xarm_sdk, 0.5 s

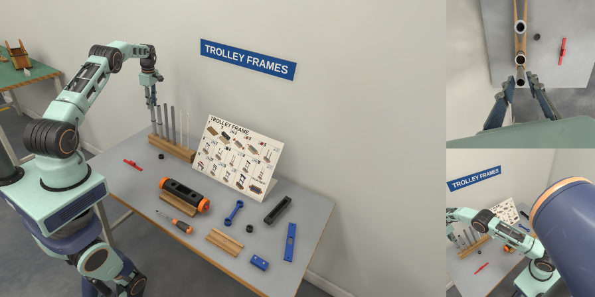R 660 264 263, 0 0 -100, -97 -26 0, 32. Base. Camera -261 -759 974, 69 41 -60, 55 -83 6
arm.set_servo_cartesian([660.1, 263.8, 262.8, -180.0, 0.1, -75.1])
arm.set_gripper_position(200)
base.move(0.0, 0.0, 0.0)

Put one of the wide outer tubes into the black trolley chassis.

arm.set_gripper_position(60)
base.move(0.0, 0.1, 0.0)
